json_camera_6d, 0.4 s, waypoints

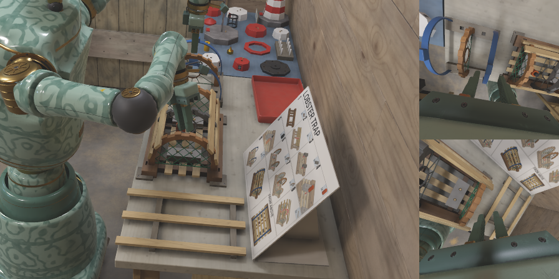R -64 -36 1314, 17 92 36, 68 16 -72, 20. L -49 -310 1626, -10 79 60, -3 60 -80, 40. Base. Camera 956, 9 -79 -60
{"right": {"position": [-0.064, -0.036, 1.314], "rotation": [0.711, -0.371, 0.597, 0.681, 0.156, -0.715], "gripper": 0.020}, "left": {"position": [-0.049, -0.310, 1.626], "rotation": [0.995, 0.095, 0.033, -0.031, 0.603, -0.797], "gripper": 0.040}, "base": [0.000, 0.000, 0.000]}

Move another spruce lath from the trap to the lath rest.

{"right": {"position": [-0.046, -0.079, 1.372], "rotation": [0.383, -0.531, 0.756, 0.825, -0.171, -0.538], "gripper": 0.020}, "left": {"position": [-0.049, -0.310, 1.626], "rotation": [0.995, 0.094, 0.032, -0.031, 0.602, -0.798], "gripper": 0.040}, "base": [0.000, 0.000, 0.000]}
